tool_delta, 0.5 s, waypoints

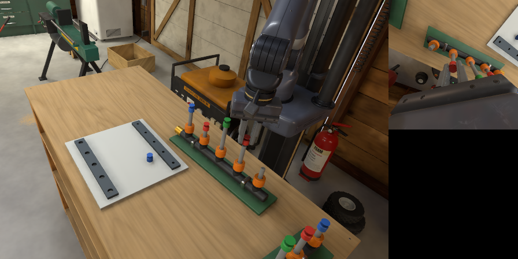R 175 416 531, 0 100 1, -100 0 10, 18. Base. Camera 577, 6 60 80, 100 -10 0

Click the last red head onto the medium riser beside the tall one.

R499501504500500500482 B500500500
